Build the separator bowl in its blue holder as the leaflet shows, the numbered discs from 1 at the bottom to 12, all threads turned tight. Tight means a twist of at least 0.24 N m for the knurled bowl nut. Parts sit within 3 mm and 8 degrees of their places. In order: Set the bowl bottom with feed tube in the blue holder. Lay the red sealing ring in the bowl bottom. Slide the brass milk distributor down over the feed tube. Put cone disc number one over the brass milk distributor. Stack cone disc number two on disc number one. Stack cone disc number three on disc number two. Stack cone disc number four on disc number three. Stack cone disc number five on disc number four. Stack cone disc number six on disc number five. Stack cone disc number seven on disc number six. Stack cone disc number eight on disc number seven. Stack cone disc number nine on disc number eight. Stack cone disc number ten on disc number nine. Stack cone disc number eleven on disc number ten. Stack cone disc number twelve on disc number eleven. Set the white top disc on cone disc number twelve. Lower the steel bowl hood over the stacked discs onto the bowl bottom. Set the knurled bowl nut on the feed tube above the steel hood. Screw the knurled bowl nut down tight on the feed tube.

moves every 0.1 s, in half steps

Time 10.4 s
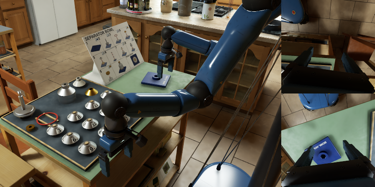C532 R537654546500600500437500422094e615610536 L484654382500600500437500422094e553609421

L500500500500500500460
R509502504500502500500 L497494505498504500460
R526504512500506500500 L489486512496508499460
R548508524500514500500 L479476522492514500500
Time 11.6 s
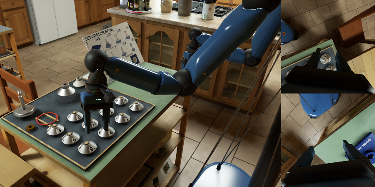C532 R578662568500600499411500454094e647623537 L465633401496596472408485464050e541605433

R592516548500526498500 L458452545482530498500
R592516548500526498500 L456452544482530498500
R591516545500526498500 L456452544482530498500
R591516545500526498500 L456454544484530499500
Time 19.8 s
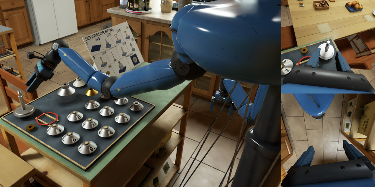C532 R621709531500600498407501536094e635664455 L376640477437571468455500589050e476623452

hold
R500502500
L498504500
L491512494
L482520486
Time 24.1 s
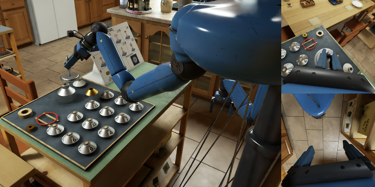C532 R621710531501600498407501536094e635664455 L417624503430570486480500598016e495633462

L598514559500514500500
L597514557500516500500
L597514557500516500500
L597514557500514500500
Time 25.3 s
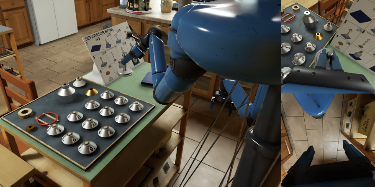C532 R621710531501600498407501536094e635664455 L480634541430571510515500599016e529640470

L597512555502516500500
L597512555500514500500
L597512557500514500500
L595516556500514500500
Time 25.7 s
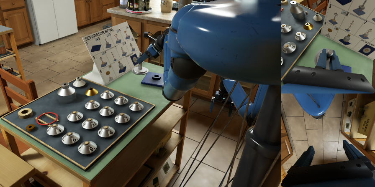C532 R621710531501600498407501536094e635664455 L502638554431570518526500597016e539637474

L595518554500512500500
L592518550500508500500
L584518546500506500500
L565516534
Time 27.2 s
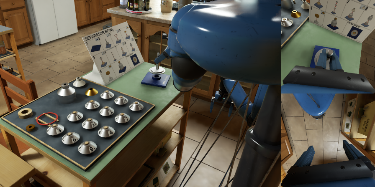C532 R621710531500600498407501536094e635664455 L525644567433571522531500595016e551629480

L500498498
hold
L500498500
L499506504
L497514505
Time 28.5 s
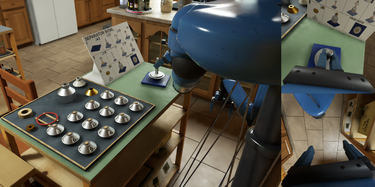C532 R621710531500600498407501536094e635664455 L524652568432570522531500595016e550630479

hold
hold
hold
hold
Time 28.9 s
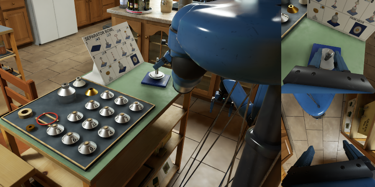C532 R621710531500600498407501536094e635664455 L524652568432570522531500595040e550631479

hold
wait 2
L509484496
L520464492
L531438488
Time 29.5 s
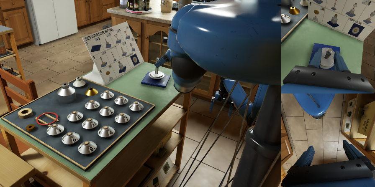C532 R621710531500600498407501536094e635664455 L527647567433570522531500595040e552630479

L534420484500498500484
L518408481500494500500
L490408482500488500500
L446432487498482498500
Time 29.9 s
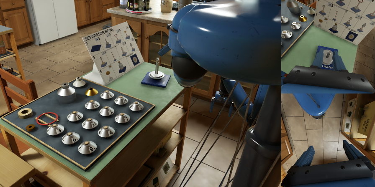C532 R621710531500600498407501536094e635664455 L528628564432571518525499597025e554625483

L409464494498480498500
L393492494498480498500
L391504494498480498500
L392510488500480498500
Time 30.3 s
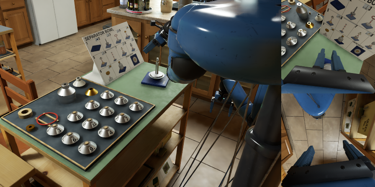C532 R621710531500600498407501536094e635664455 L505626562431572507510500600024e544621487

L395512483500480498500
L396512479500480498500
L395510474501480496500
L396512470501482496500
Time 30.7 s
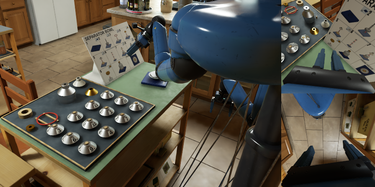C532 R621710531500600498407501536094e635664455 L482629557433574496495500600024e531620487

L397512467500482498500
L400512461500480498500
L402510459500480498500
L403510456501482496500
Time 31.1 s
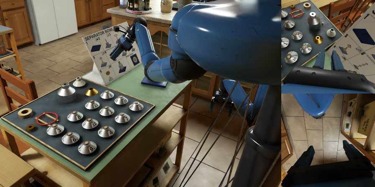C532 R621710531500600498407501536094e635664455 L460632548436575487480500598024e519619485

L404510452501482496500
L407512446500480498500
L410512443500480498500
L412512439500482498500
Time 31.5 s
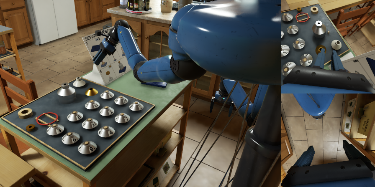C532 R621710531500600498407501536094e635664455 L439635536440577478466500594024e507619482

L413512437503482496500
L416512434503480496500
L418512430500480498500
L421512427500480498500
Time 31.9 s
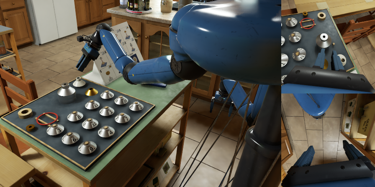C532 R621710531500600498407501536094e635664455 L421638521446579470452500588024e496618476

L426510424502480498500
L429512420503480496500
L431512418503482496500
L433510417502482498500
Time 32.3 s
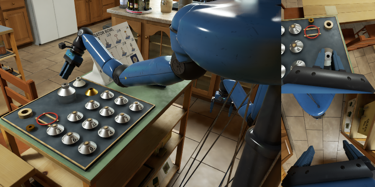C532 R621710531500600498407501536094e635664455 L405640503452580464440500580024e486618469

L436512413500480498500
L441514410502480498500
L447516410502482498500
L453524413503482496500
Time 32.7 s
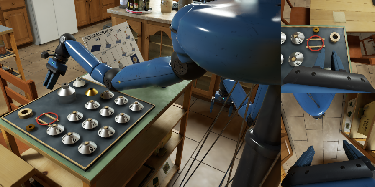C532 R621710531500600498407501536094e635664455 L392644483460582459429500570024e477618460

L457532420502482498500
L465550434502486498500
L474562450500490498500
L486558471500494500500
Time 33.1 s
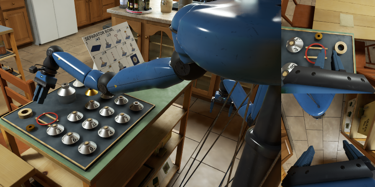C532 R621710531500600498407501536094e635664455 L385656469465583456422500562024e472618453

L496544489
L500524498
hold
hold
hold
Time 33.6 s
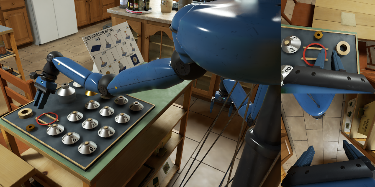C532 R621710531500600498407501536094e635664455 L385660469465583456422500562024e473620451

L500500500
L500500502
L500500502
hold
hold
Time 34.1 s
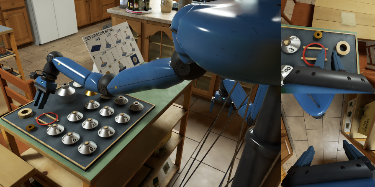C532 R621710531500600498407501536094e635664455 L385660469465583456422500562024e472620452

L502510498
L504522499
L505532497
L503538496
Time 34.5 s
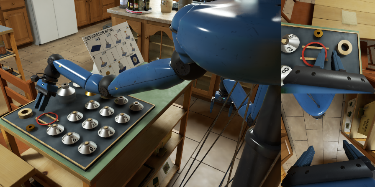C532 R621710531500600498407501536094e635664455 L386664469465583456422500562024e473621451

L502536498
L502526500500498500500
L502512500
L500502500
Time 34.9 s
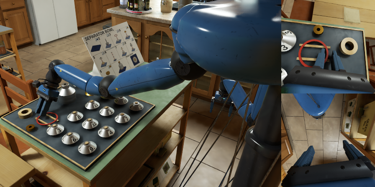C532 R621710531500600498407501536094e635664455 L386670469465583456421500562024e473621451

L500500500500500500476
hold
hold
hold
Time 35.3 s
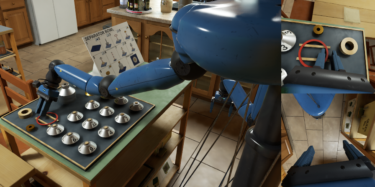C532 R621710531500600498407501536094e635664455 L386670469465583456421500562015e473621451

hold
hold
hold
hold
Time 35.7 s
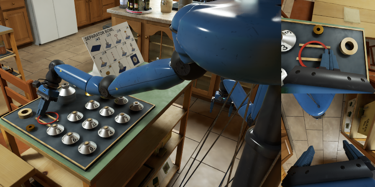C532 R621710531500600498407501536094e635664455 L386670469465583456421500562004e473621451

L500482500
L500460500
L504440503500502498500
L507428507
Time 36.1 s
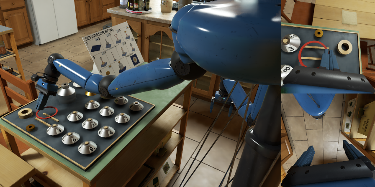C532 R621710531500600498407501536094e635664455 L386661469465583457422500562004e473621451

L516424520500506500500
L526426534500510500500
L537440550498514500500
L546454565498518500500
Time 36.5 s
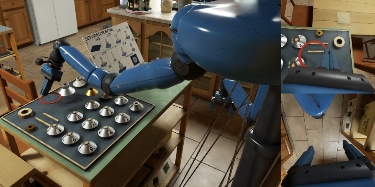C532 R621710531500600498407501536094e635664455 L393646478462583460428500569004e476621455

L556472575500520500500
L563484580500522500500
L567490581500524500500
L569492580500524500500
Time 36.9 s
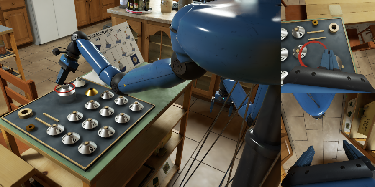C532 R621710531501600498407501536094e635664455 L406643496455583467441500581004e484624462

L572494576500524498500
L572492576500522500500
L575492575500522500500
L577492573500524498500
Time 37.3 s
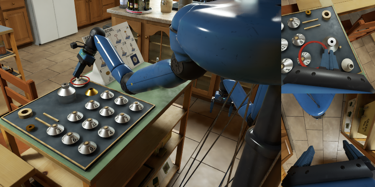C532 R621710531501600498407501536094e635664455 L423641513450583475456500590004e494626468

L578492569500524498500
L580492567500524500500
L582492568502524500500
L582492566502522500500
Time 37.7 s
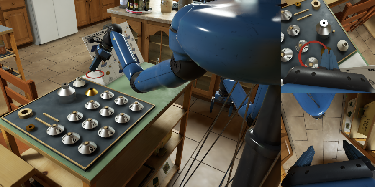C532 R621710531501600498407501536094e635664455 L440639528446583485473500596004e503627473

L585490562500522500500
L586492560500524500500
L586492558500524500500
L588492557500524500500
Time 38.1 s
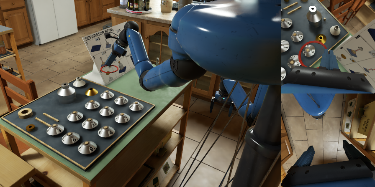C532 R621710531501600498407501536094e635664455 L460638542444583495491500600004e513628478

L591490555500524498500
L591490553500524498500
L593492552500522500500
L594492548500522500500
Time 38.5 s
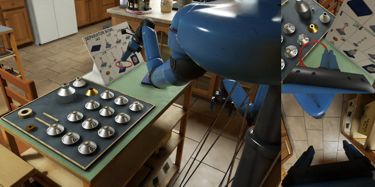C532 R621710531501600498407501536094e635664455 L480636554444583505508500600004e524626482

L595492546500524500500
L597492544502524500500
L598492541502524500500
L598492539500524500500
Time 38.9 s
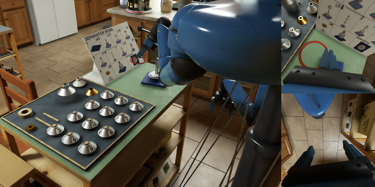C532 R621710531500600498407501536094e635664455 L501634564446583515527500596004e534624484

L598492541500522500500
L595496542500518500500
L591500545500514500500
L581502545500510498500
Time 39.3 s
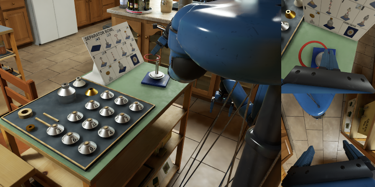C532 R621710531500600498407501536094e635664455 L522634574448583521538500592004e545619488

L560502537
L538502524
L520502512
hold
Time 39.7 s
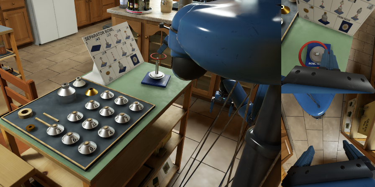C532 R621710531500600498407501536094e635664455 L529634578449583522539500592004e549613491

L500500500
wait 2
L500498500
L500500500
L496512501500500502500
L492526500
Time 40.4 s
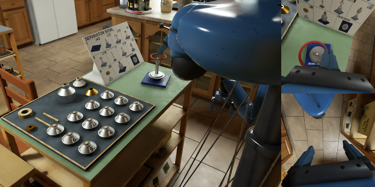C532 R621710531500600498407501536094e635664455 L529635579449583522539500592004e549613491

L494546501
L498562500
L498572500
L500572500
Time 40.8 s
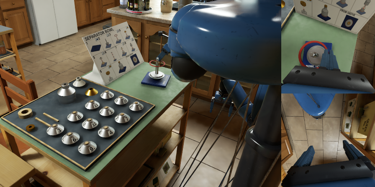C532 R621710531500600498407501536094e635664455 L528648579448583522539500592004e549617488

L500562500
L500550500
L500542498
L500532498500500500513
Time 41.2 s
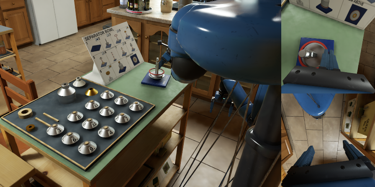C532 R621710531500600498407501536094e635664455 L528660579448583522539500592004e548620487

L500516500
hold
hold
hold
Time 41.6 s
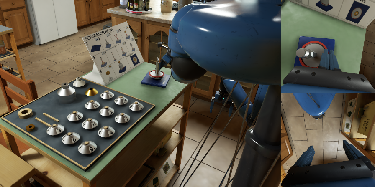C532 R621710531500600498407501536094e635664455 L528662579448583522539500592013e548620487

hold
hold
hold
R500496500 L498498500
R500486500e500486500 L498488500e500488498
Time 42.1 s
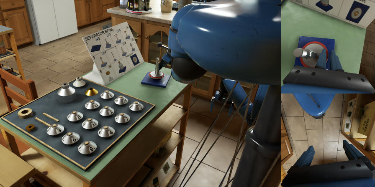C532 R621709531500600498407501536094e635664455 L528662579448583522539500592017e548620487

R500470500e500470500 L500472500e500472498
R500458500e500460500 L500456498e500462498
R500450498e500458502 L500448498e500460500
R500450500e500460502 L500450500e500458500
